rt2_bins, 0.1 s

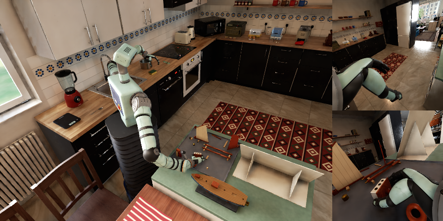R 298 -436 29, 53 69 -50, 80 -61 1, 46, tips 18 7 105, 18 67 107, 2 66 106. L 402 402 437, 0 -57 -82, -100 0 0, 62, tips 13 -2 105, 20 -77 106, 5 -77 106. Base. Camera -304 -1223 1164, 35 73 -58, 88 -48 -7

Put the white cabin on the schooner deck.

0 128 128 128 128 128 128 155 128 128 128 128 128 128 128 128 128 128 128 128 128 128 128 57 128 128 128 128 128 128 128 128 128 128 128 128
